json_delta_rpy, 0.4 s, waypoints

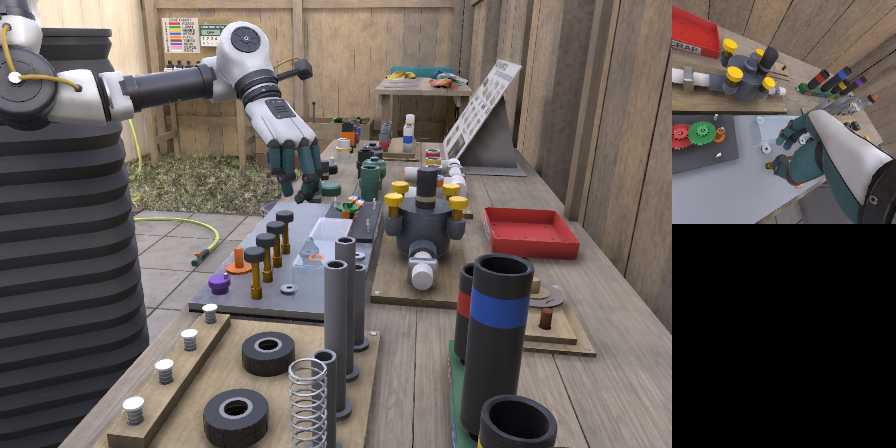R 370 -444 109, 1 -1 -100, 31 -95 1, 22, tips 15 28 124, 24 65 126, 7 66 126, -10 40 66, -22 39 60. Base. Camera 127 -1180 326, 36 87 -33, 92 -39 0

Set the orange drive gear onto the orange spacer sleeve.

{"arm": {"position": {"x": -95.8, "y": -38.5, "z": -18.1}, "rotation": {"roll": -0.6, "pitch": 0.1, "yaw": -26.0}, "thumb": {"thumb_x": -0.1, "thumb_y": 0.1, "thumb_z": 0.0}, "index": {"index_x": 0.1, "index_y": 0.5, "index_z": 0.0}, "middle": {"middle_x": 0.0, "middle_y": -0.1, "middle_z": 0.0}, "ring": {"ring_x": 0.0, "ring_y": 0.1, "ring_z": 0.1}, "little": {"little_x": 0.2, "little_y": 0.1, "little_z": 0.0}}}
